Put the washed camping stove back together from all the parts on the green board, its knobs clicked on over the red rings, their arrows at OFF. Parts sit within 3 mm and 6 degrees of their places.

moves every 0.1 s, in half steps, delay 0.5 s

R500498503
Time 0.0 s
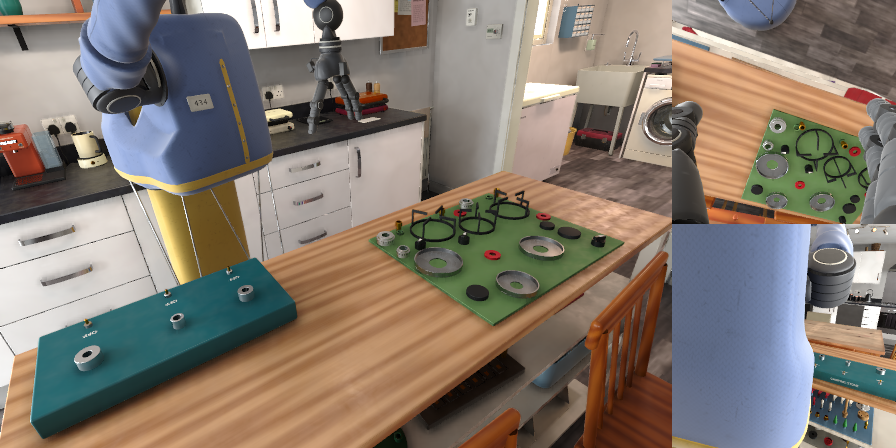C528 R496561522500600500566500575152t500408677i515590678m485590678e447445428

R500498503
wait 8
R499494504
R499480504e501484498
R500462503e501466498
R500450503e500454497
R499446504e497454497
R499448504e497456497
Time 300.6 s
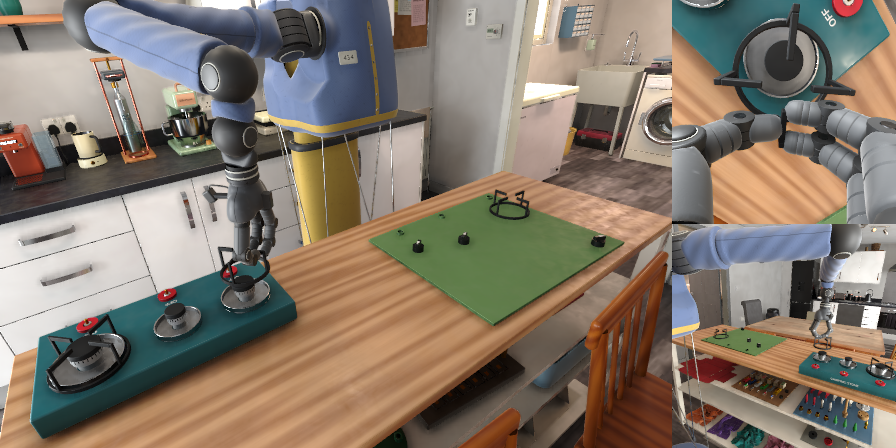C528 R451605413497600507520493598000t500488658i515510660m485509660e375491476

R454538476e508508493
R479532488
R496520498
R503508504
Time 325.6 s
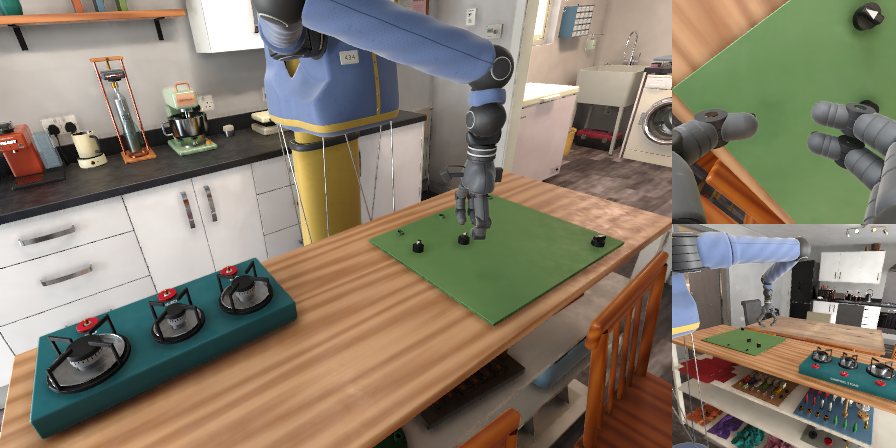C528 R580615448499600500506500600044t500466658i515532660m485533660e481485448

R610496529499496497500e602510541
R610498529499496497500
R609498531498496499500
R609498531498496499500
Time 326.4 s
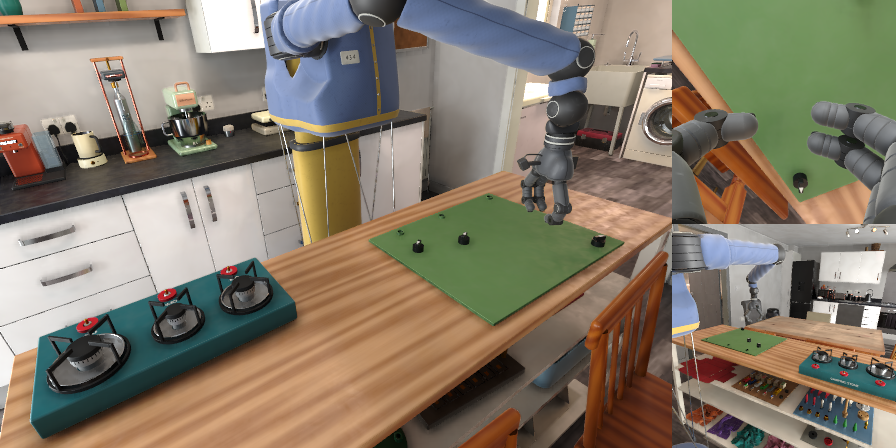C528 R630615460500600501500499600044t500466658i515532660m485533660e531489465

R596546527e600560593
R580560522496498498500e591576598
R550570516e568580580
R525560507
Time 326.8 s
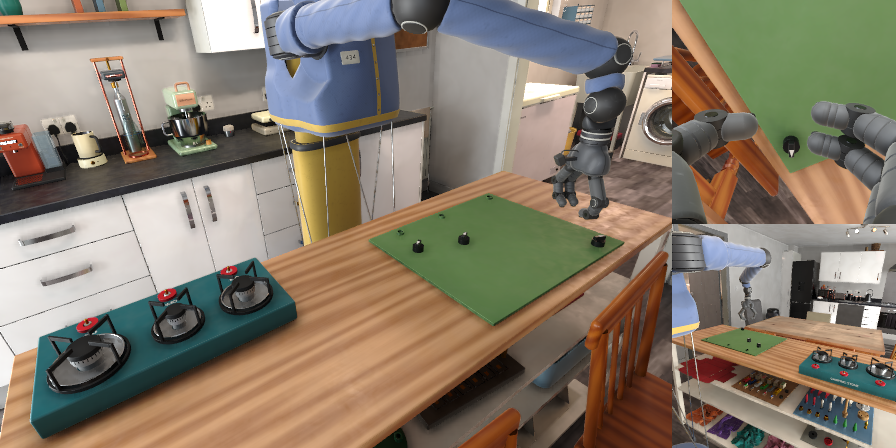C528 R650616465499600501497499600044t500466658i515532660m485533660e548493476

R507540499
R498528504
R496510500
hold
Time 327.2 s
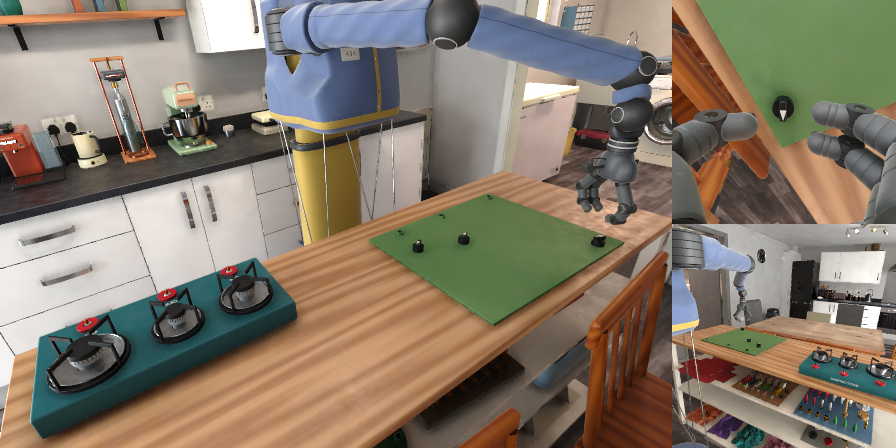C528 R671626471499600501495499600044t500466658i515532660m485533660e569505495

hold
hold
hold
R496498503
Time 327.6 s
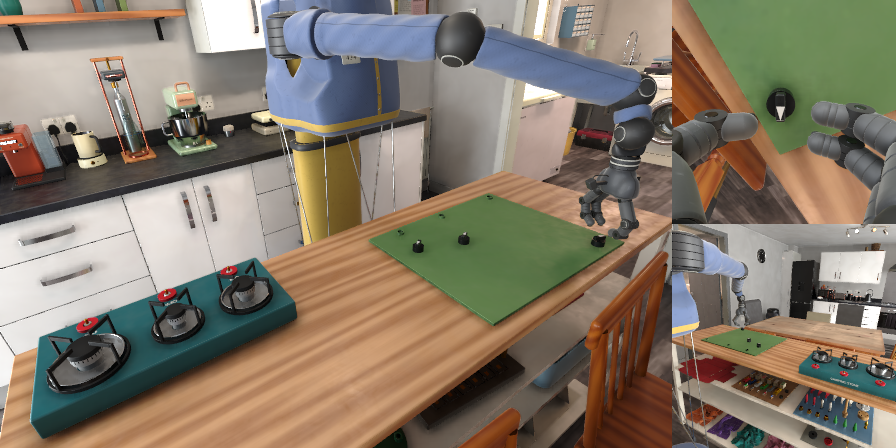C528 R675636471499600500495500600044t500466658i515532660m485533660e574514502

R492498503
hold
R496498500
hold
R498498504
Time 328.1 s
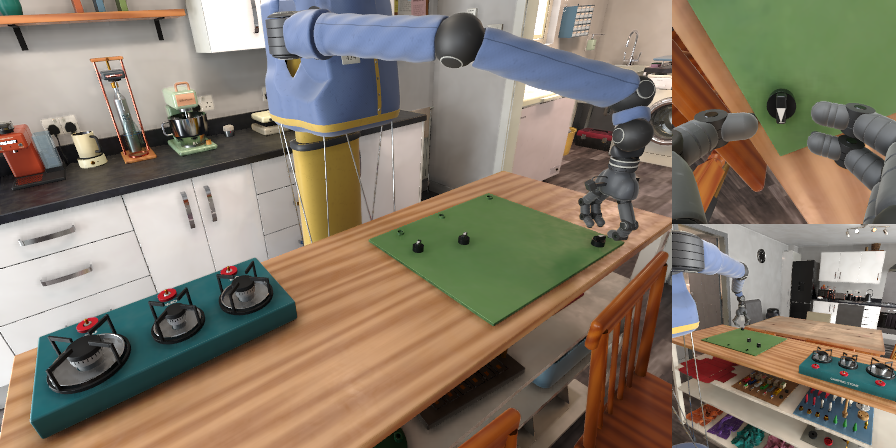C528 R675637471500600500495500600044t500466658i515532660m485533660e574514502

Rt500499500i500498500m500498500
R495502502t500503500i500495500m500495500
R490510498i500495500m500495500
R488518497t500505500i500495500m500495500
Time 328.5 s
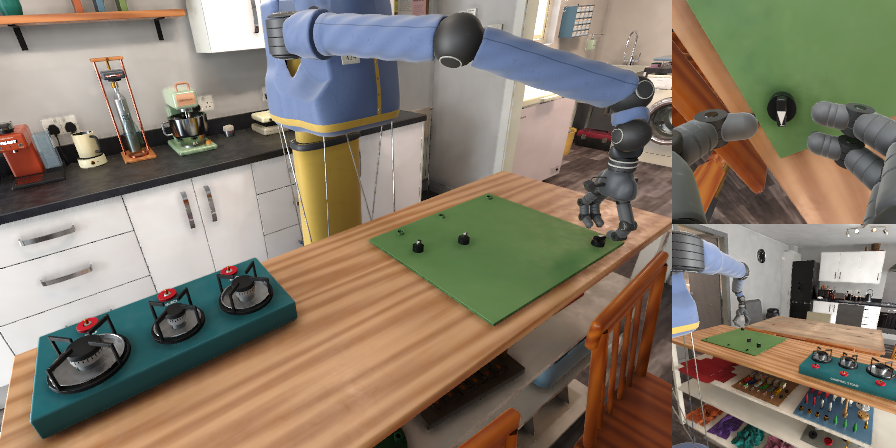C528 R674637471500600500495500600044t500466658i515532660m485533660e573514501

R491522500t500505500i500495500m500495500
R495520502i500495500m500495500
R498512504t500503500i500495500m500495500
Rt500503500i500495500m500495500
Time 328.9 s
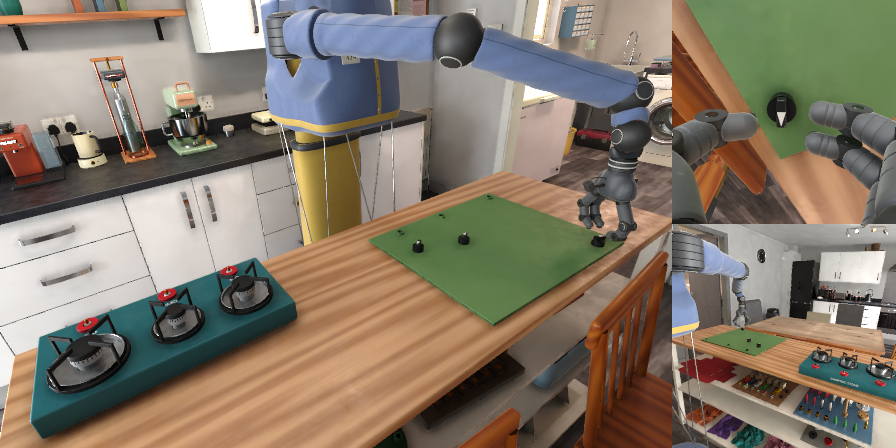C528 R674638471500600500495500600040t500467658i515530660m485530660e573514501

R496498503t500503500i500495500m500495500
Rt500504500i500495500m500495500
R496498503t500504500i500495500m500495500
Rt500499500i500495500m500499500
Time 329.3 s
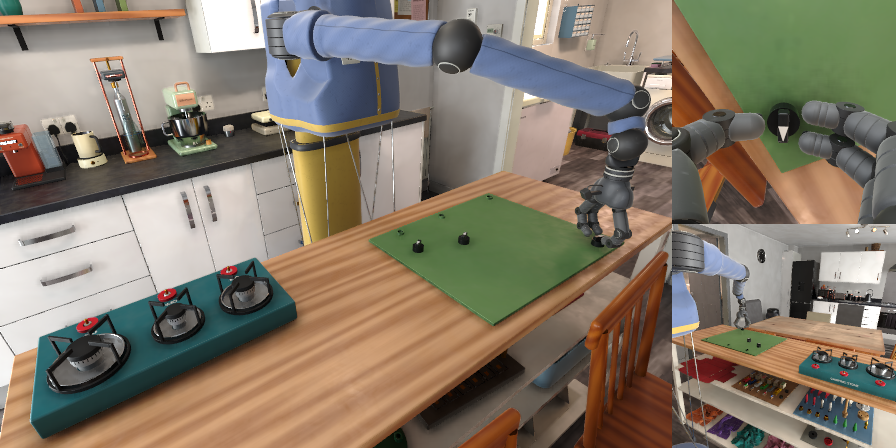C528 R672642470500600500495500600029t500472659i515524660m485524660e573517500

Rt500499499i500499500m500500499
Rt500503498i500499499m500497498
Rt500506497i500498498m500496498
Rt500506498
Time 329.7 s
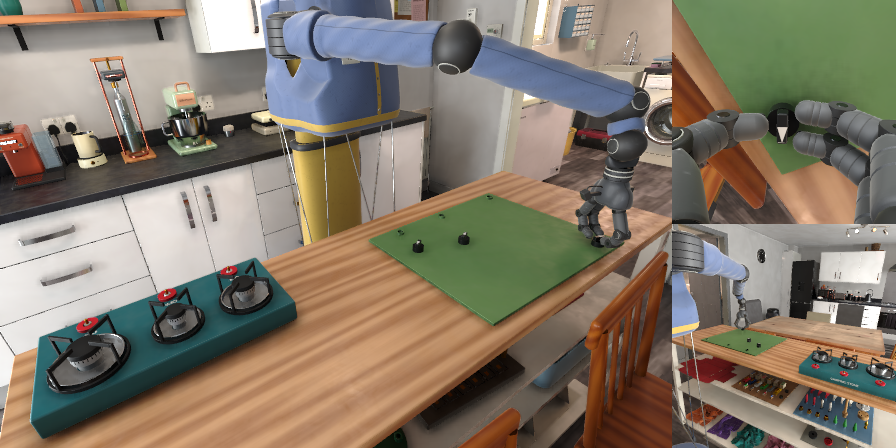C528 R672643470500600500495500600021t500475659i515518660m485519661e573518500

Ri500497498m500495498
hold
R496496503
R496494503
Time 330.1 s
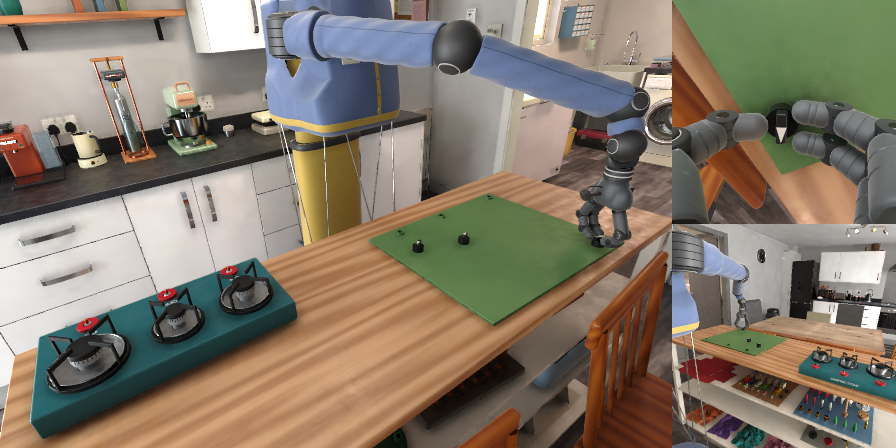C528 R673643470500600500495500600020t500475659i515516660m485519660e573518501

R497482501
R497466501
R489442504
R476424504
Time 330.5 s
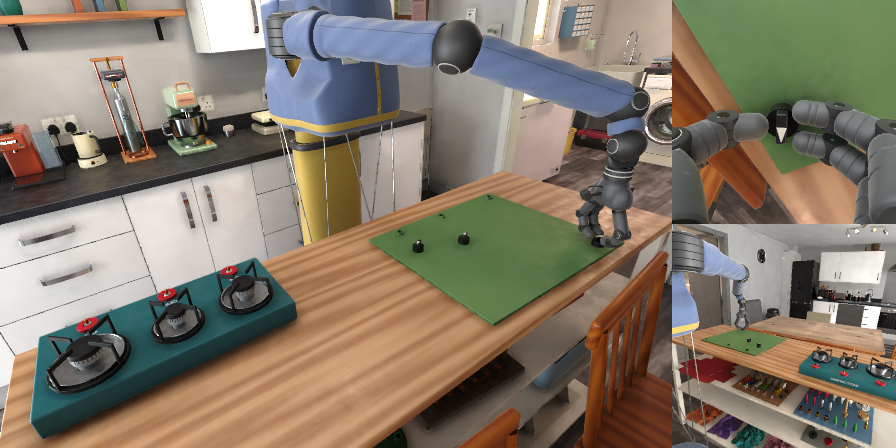C528 R673643470500600500495500600020t500475659i515516660m485519660e573518500

R452420504500502500500t500507497i500496499m500494498
R427426506
R406440507502504501500t500508496i500495498m500493497
R396454509502508501500e405454420
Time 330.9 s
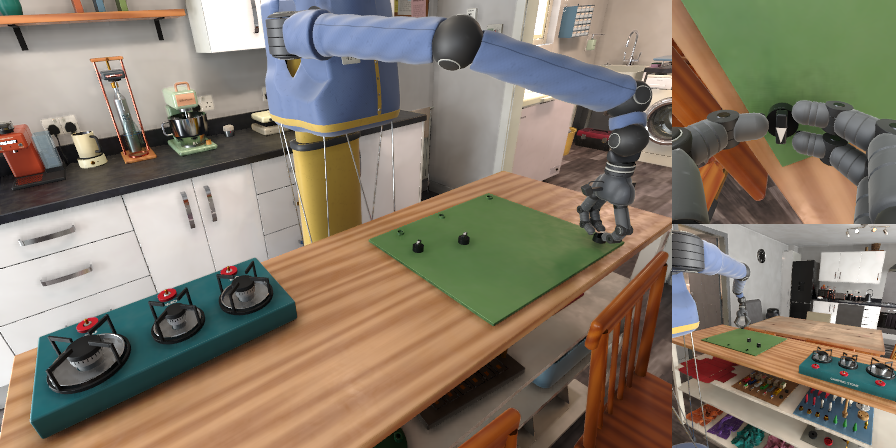C528 R672638470500600499495501600020t500475659i515516660m485519660e572515499

R392470509502510501500e404468427
R390482508504510502500e405482434
R388490508504510502500e408488442
R388496508501510503500
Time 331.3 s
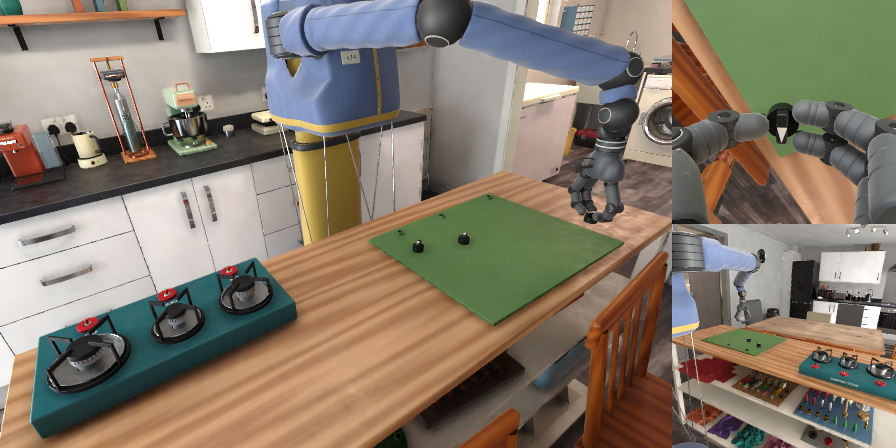C528 R658621471501600498496502600020t500475659i515516660m485519661e554498481

R388498508501512503500
R387500505501512503500
R387500505502512501500
R387498505502512501500e404498464
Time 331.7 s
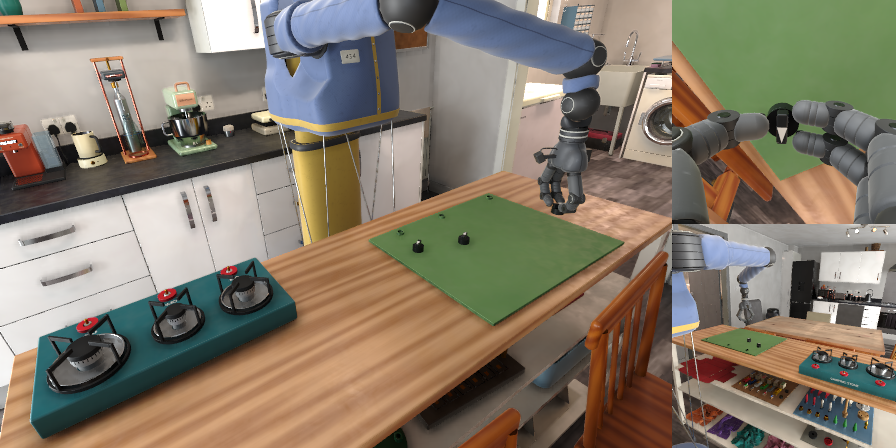C528 R638616472501600499503501600020t500475659i515516660m485519661e538492468

R388498503501512503500e406496470
R389498501501512503500e404498473
R389500501501512503500e399500475
R388500499501510503500
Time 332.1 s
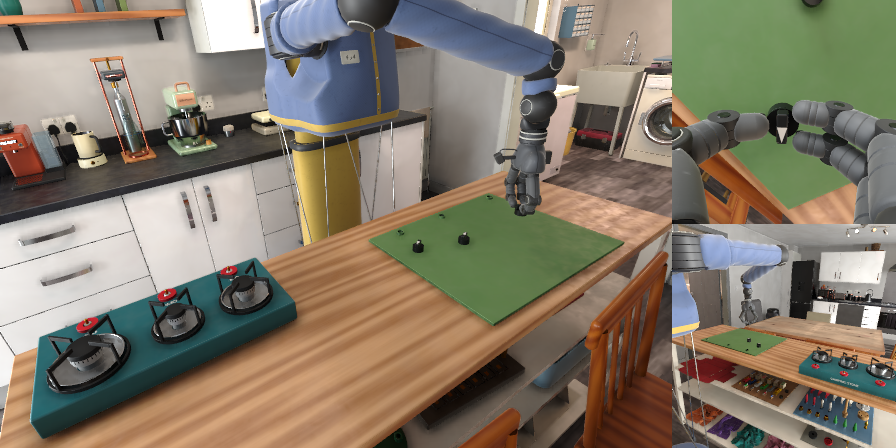C528 R614616473501600498511502599020t500475659i515516660m485519661e517490457

R388500499501510503500
R389498497501512503500
R390498495500512500500e393500492
R392498496500512500500
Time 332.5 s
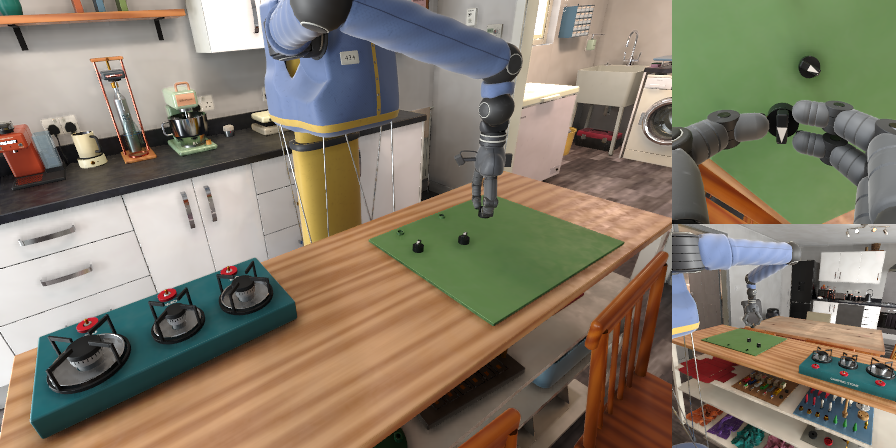C528 R590616473501600498520501598020t500475659i515516660m485519661e495489450

R391496493499512502500
R391498493501512503500
R391498491501512503500e389504510
R392498490499510502500e387502516
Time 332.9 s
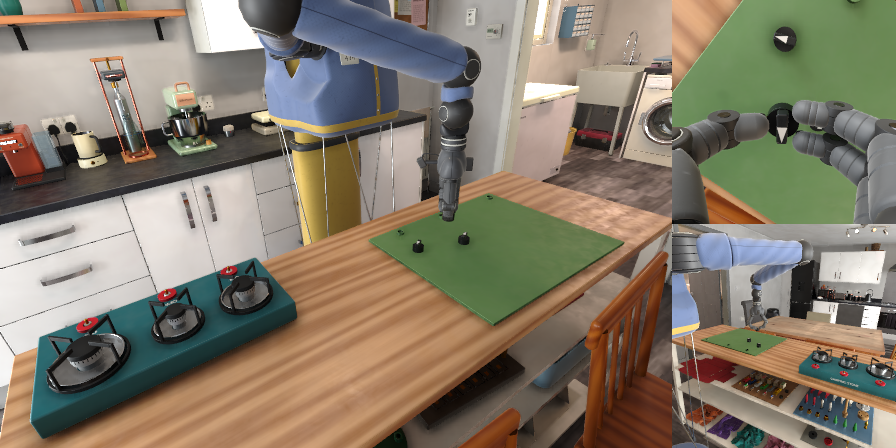C528 R566616471500600498528502596020t500475659i515516660m485519661e473489447

R391496487499510502500e380506521
R391496487500512500500e376510529
R392498485500512500500e380510535
R392498485501512503500e383512538
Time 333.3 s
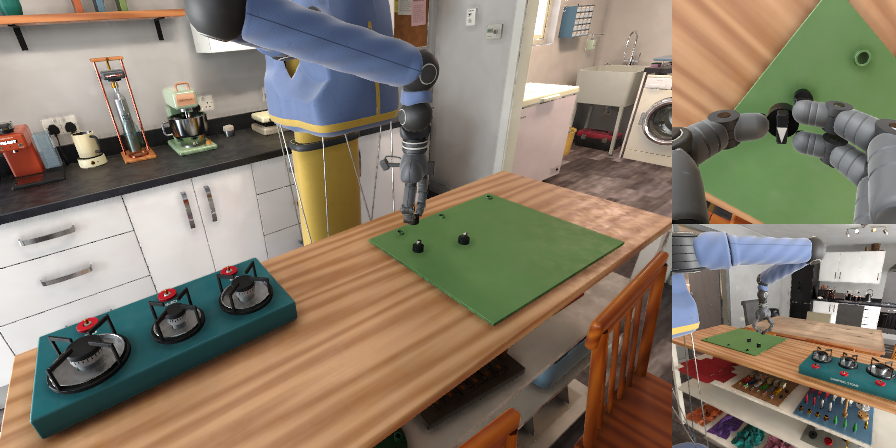C528 R539616469500600498538502593020t500475659i515516660m485519661e443489447

R392498481501512503500e387516544
R393496479499512502500e383516552
R393498479499512502500e385522557
R394498477499512502500e393522560
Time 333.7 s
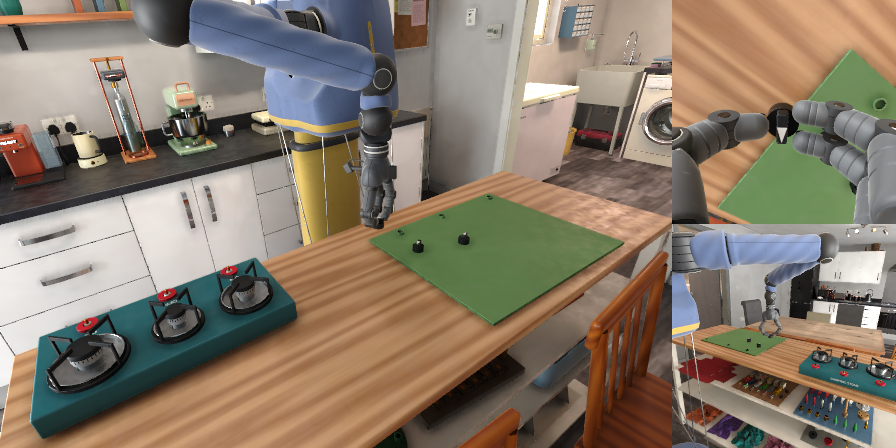C528 R519616466501600498544502590020t500475659i515516660m485519661e423490451

R395496475499510502500e397522565
R395498473499510502500e397522569
R396498472499512502500
R395498469499512502500
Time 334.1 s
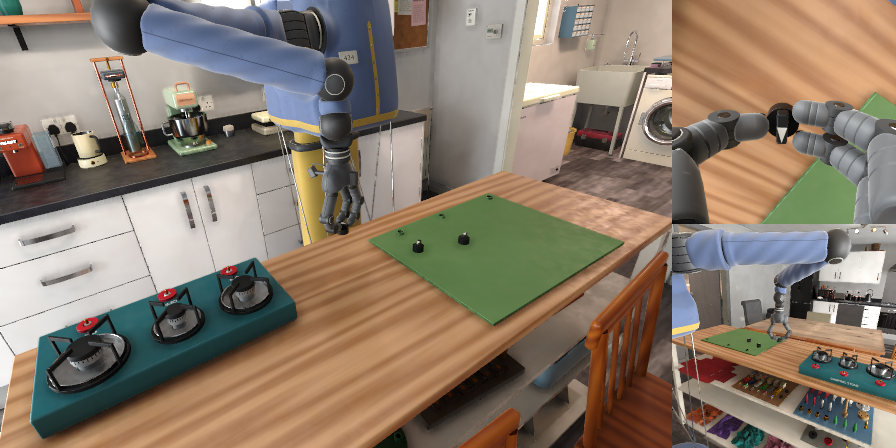C528 R495616461500600498552502585020t500475659i515516660m485519661e398492461

R396498467499512502500
R396496467497512501500
R397496465497512501500
R398498463499512502500
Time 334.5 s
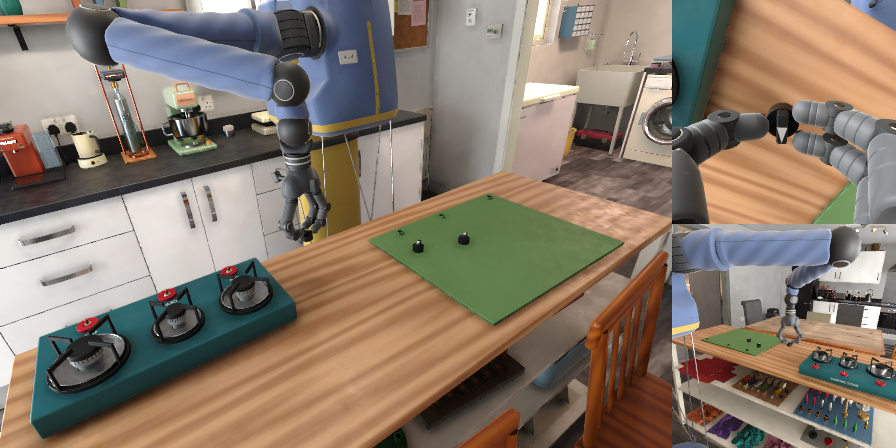C528 R473616455500600498559502581020t500475659i515516660m485519661e375497475

R401496461498512504500
R402498459498512504500e460524552
R400498458499512502500e467524551
R399498457499512502500e473524545
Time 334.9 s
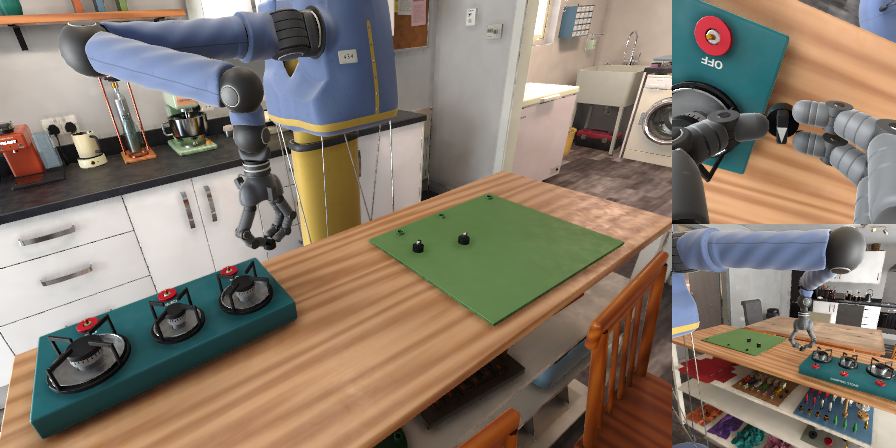C528 R450616447500600498566502575020t500475659i515516660m485519661e358503491

R402494454497510501500
R405496453496510503500
R403496453498512504500
R405496449499512502500
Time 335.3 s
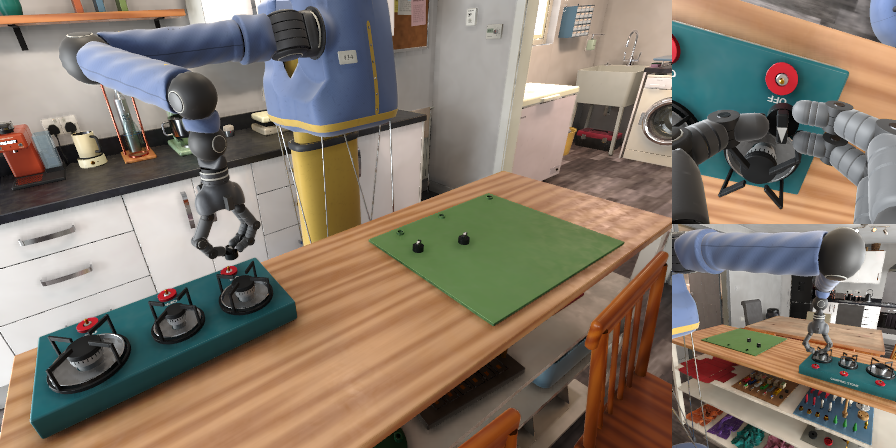C528 R428616438499600498572502569020t500475659i515516660m485519661e348508503

R405498449499512502500i500496499m500492496
R405498447496510503500e501502498
R406498445496508503500e505502494
R406500445496508503500e509500486
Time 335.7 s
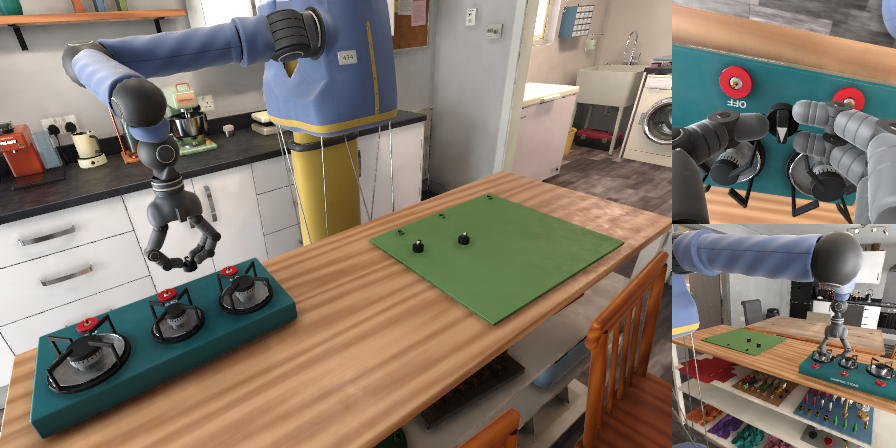C528 R407616427499600497577503563020t500475659i515516660m485519661e342512512

R410504443496506503500
R411512445498504504500
R425516452
R444524463
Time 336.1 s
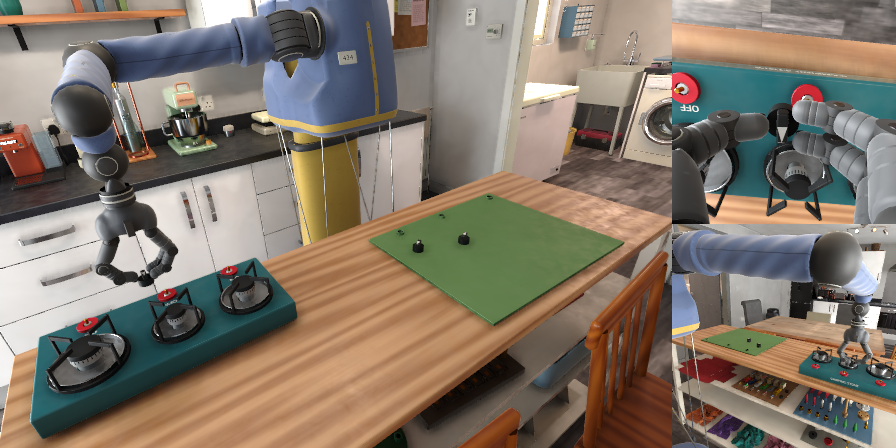C528 R386617416498600498582503557020t500475659i515516661m485519661e341513514

R468524479
R491520491497500501500
R502512501
hold
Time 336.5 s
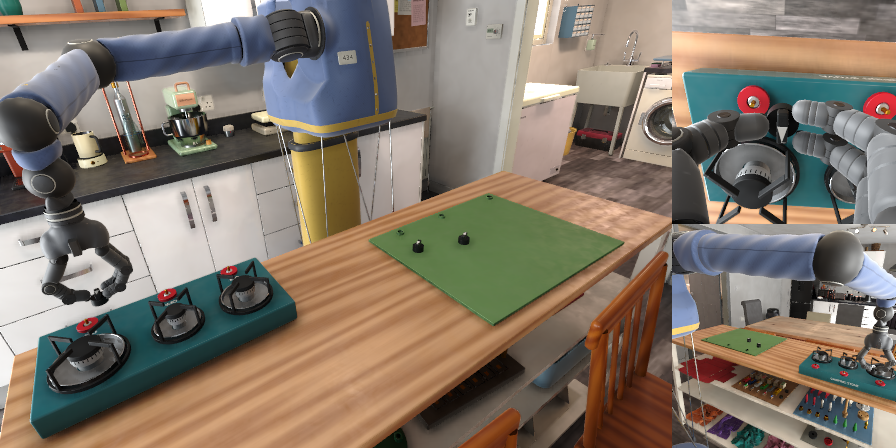C528 R366619404498600498584503553020t500475659i515516661m485519661e343512510

R503496504
hold
hold
hold
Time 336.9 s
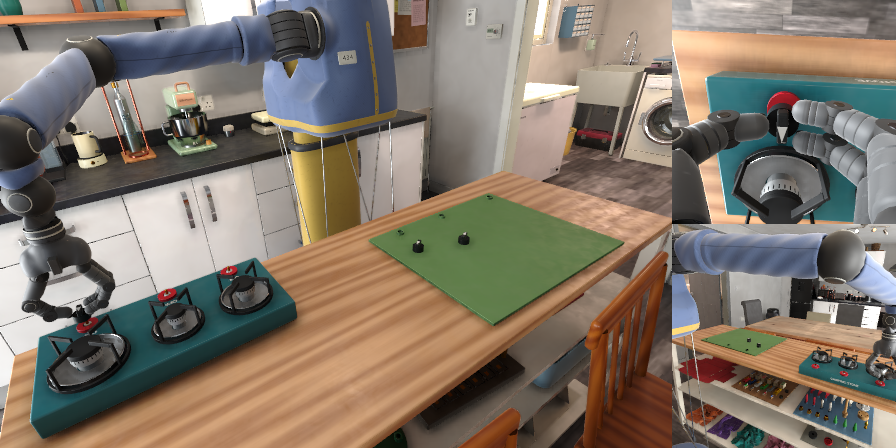C528 R360625399498600498585503553020t500475659i515516661m485519661e346510506

R503496504
R505494504
R505494504
hold
hold
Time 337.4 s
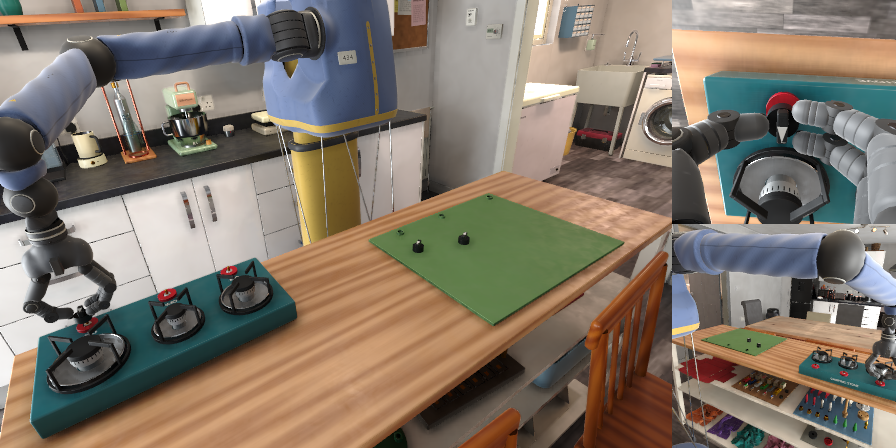C528 R360625399497600497584504553020t500475659i515516661m485519661e346510506

hold
hold
R500498504500502500500
R500502504
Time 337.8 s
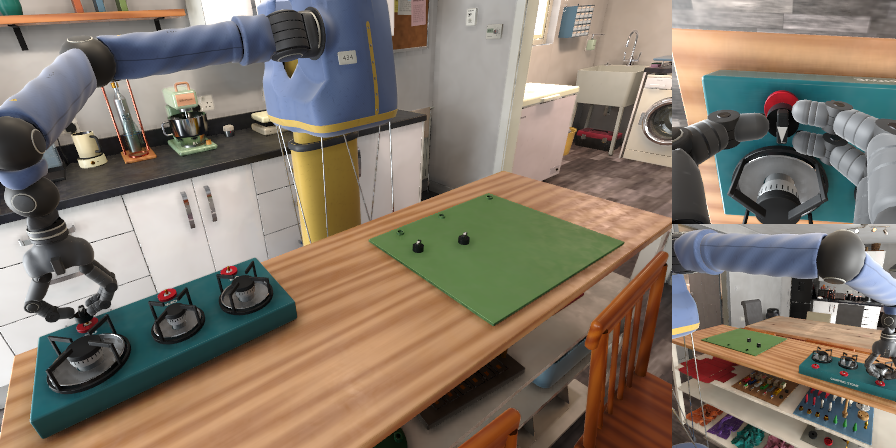C528 R361625399497600497584504553020t500475659i515516661m485519661e346510506

R500506504
R500508504
R500496504
hold
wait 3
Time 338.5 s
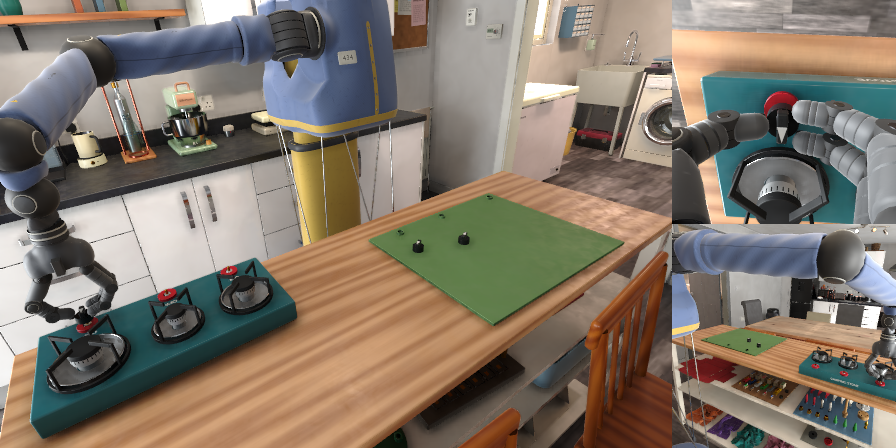C528 R361626399497600497585504553020t500475659i515516661m485519661e346510506

R501494503
hold
R500492504
R500492504
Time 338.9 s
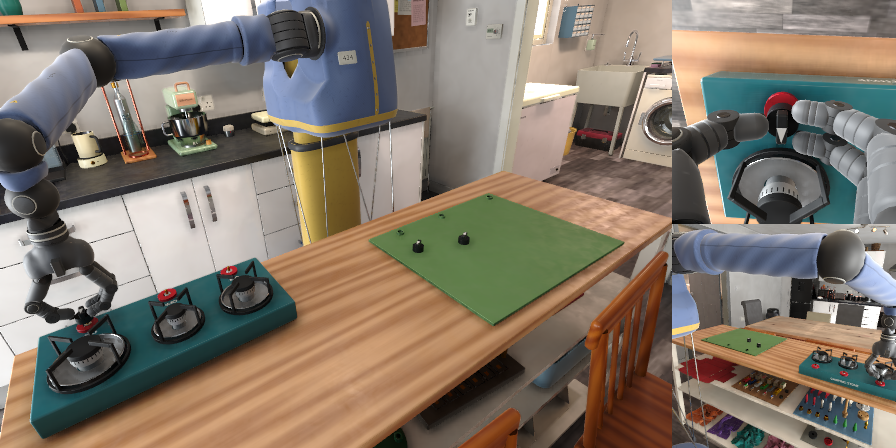C528 R360626399497600497585504553020t500475659i515516661m485519660e346510506

hold
hold
Rt500507497i500496497
hold
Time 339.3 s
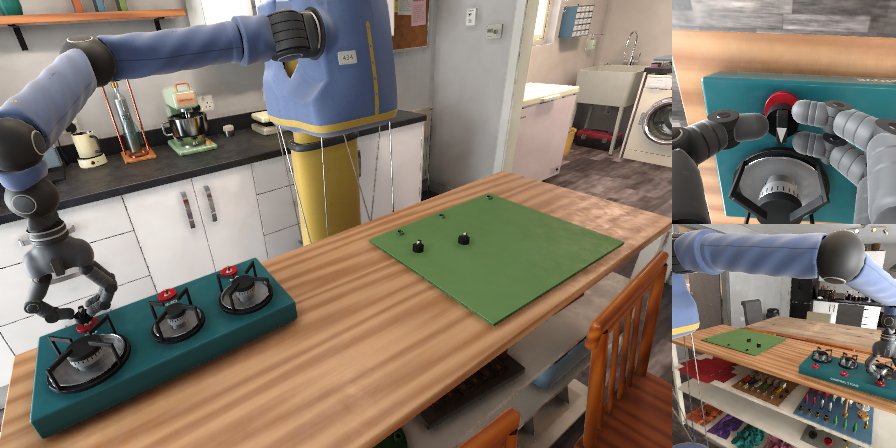C528 R360626399497600497585504553020t500475659i515516661m485519660e346510506

hold
R500496504
R500502504
R500506504
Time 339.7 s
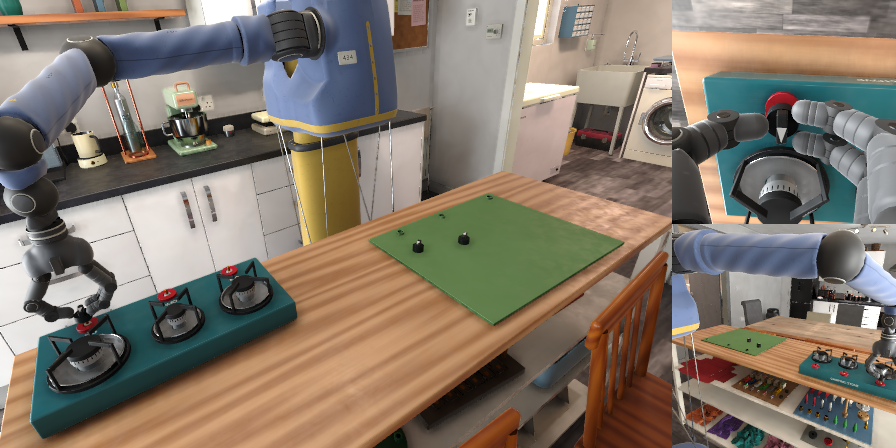C528 R360625399497600497585504553020t500475659i515516661m485519660e346510506

R501508503
R501508503
R501508503
R501506503
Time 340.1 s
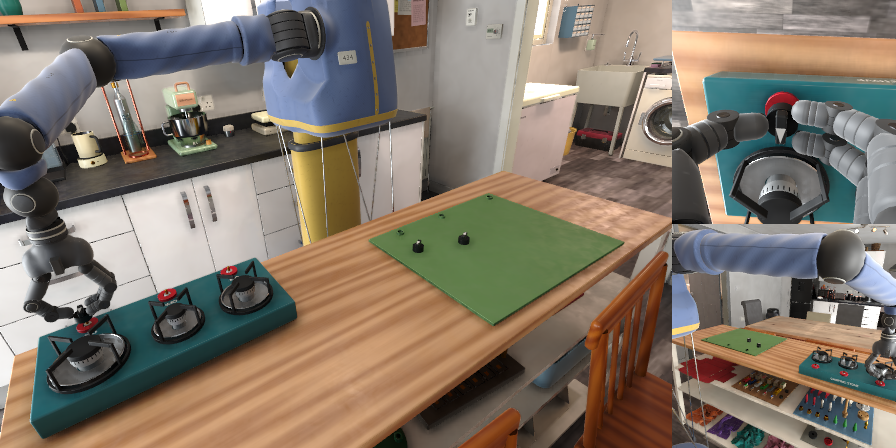C528 R360626400497600497585504553020t500475659i515516660m485519660e346510506

R501506503
R501496503
hold
R501494503
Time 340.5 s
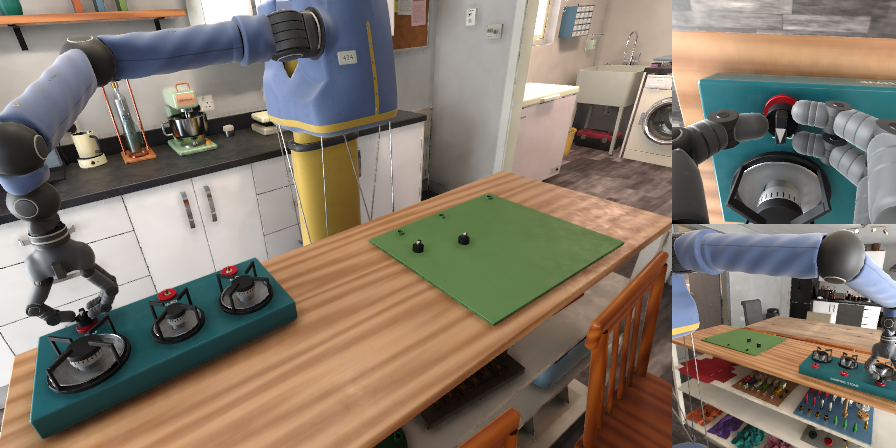C528 R360628400497600497585504553020t500475659i515516660m485519660e346510506

hold
hold
hold
R501500503t500509496i500495498m500492496
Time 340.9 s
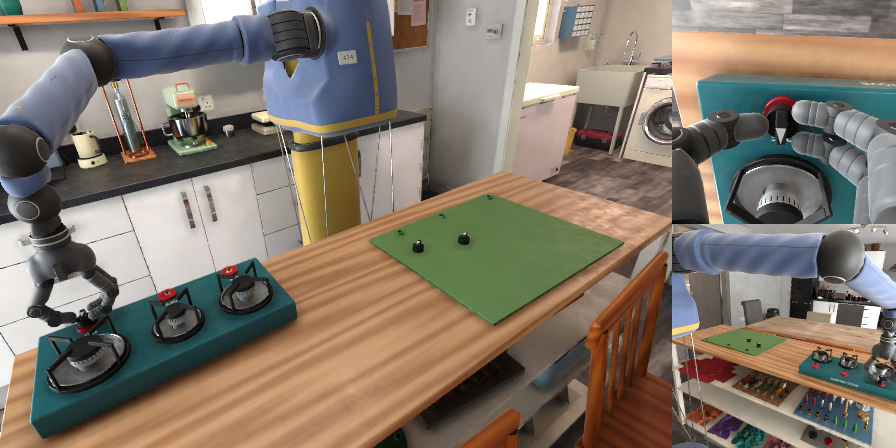C528 R360629400497600497585504553020t500475659i515516660m485518660e346510505

R501506503t500513493i500491496m500489494
R501510503t500515492i500490496m500488494
R501514503
R501518503500498500500
R499520502i500489495m500488495
R499518502
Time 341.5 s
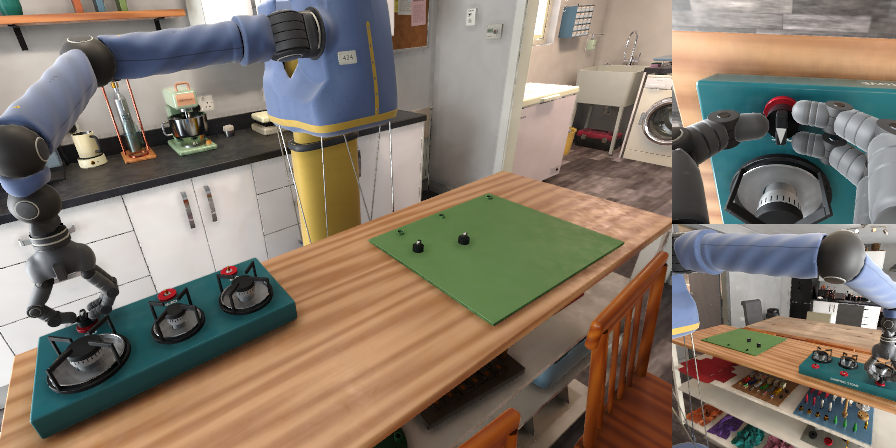C528 R360629400497600497585504553019t500475659i515516660m485518660e346510506

hold
hold
R499512502t500513494i500491496m500490496
R499506502t500512495i500492497m500491497
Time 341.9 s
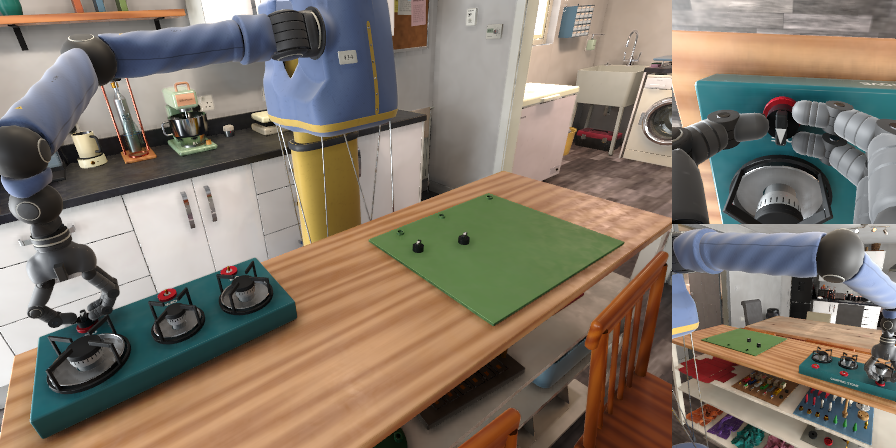C528 R360629400497600497585504553020t500475659i515516659m485518660e346510505

R501500503t500510496i500493498m500492497
R501494503
R502492501t500509496m500493497
R502492501t500508496i500494497
hold
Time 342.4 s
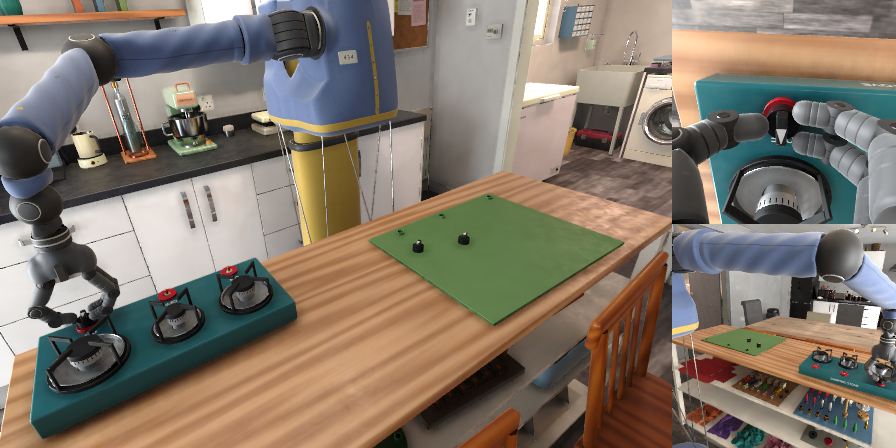C528 R360630400497600497585504553020t500475658i515517659m485519659e347510505

Rt500507496
R501492503m500493497
Ri500494497
R500494504
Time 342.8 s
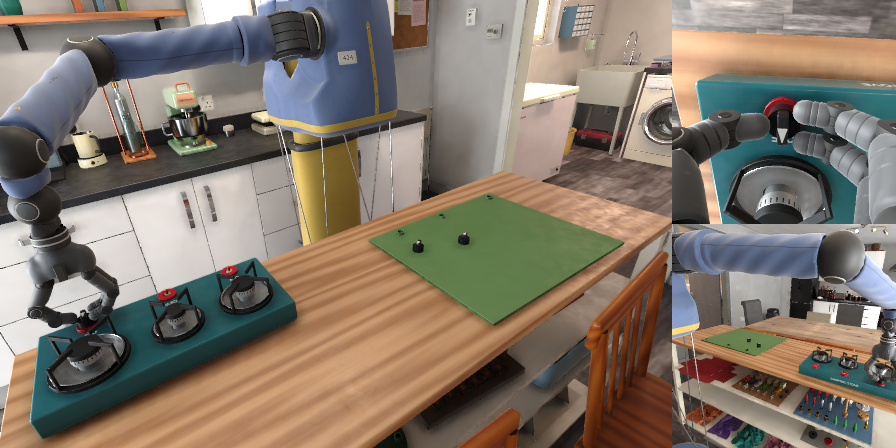C528 R360629400497600497585504553019t500476659i515517660m485519660e346510505

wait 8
R501494503t500503499i500497499m500497499
R501492503t500499500i500501500m500501500
Rt500498500i500502500m500502500
Rt500496500i500503500m500503500
Rt500495500i500504500m500504499
R503494504t500492500i500510500m500510499
Rt500492500i500513500m500512500
Rt500495500m500509500
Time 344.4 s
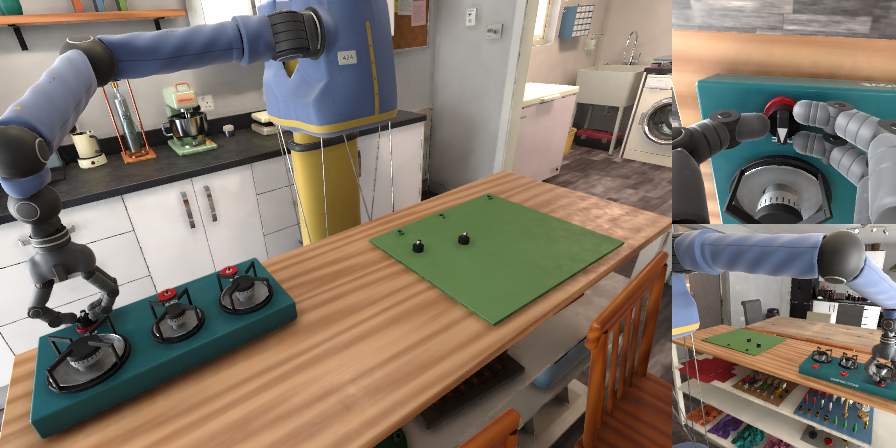C528 R360629400497600497585504553020t500476659i515517660m485519661e346510506

Rm500504500
hold
R501494503
hold
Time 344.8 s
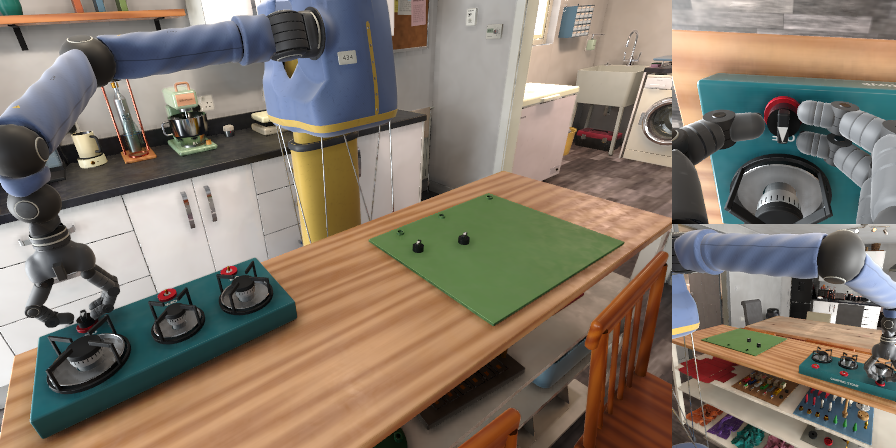C528 R360629400497600497584504553030t500470659i515522660m485524660e346510506

R503492504
hold
R500496504
hold
